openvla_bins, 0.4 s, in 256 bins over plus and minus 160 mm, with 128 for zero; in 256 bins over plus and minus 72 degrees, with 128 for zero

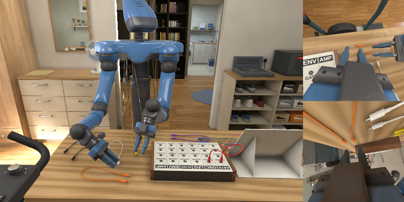R -174 290 930, 74 66 7, 21 -34 92, 28. L -55 225 900, -28 90 -32, -93 -18 32, 28. Base. Camera 1469, 1 -94 -35

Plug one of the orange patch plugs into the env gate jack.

157 159 133 128 129 128 77 128 128 128 128 128 128 76 128 128 128
